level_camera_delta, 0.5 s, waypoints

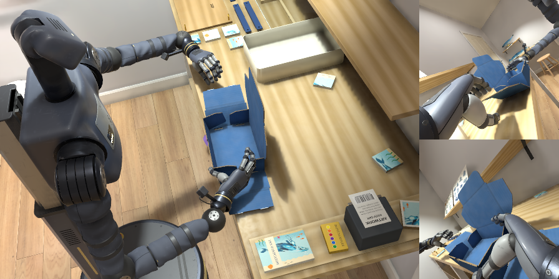R -87 1173 932, -19 16 97, 92 -31 23, 96, tips 15 -22 118, 21 116 119, 4 116 120, -12 118 116, -28 111 97. L -148 1158 1309, 40 70 -59, -36 71 60, 55, tips 15 -12 124, 21 -82 125, 4 -82 125, -13 -83 121, -27 -84 109. Base. Camera 2030, -10 75 66, 99 13 0

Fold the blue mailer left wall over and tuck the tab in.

R501500500500500501500t502500499i500500500m500500500r498499500l500502498 L502546488480487489501t500500500i500500500m500500500l500500501 B500500500
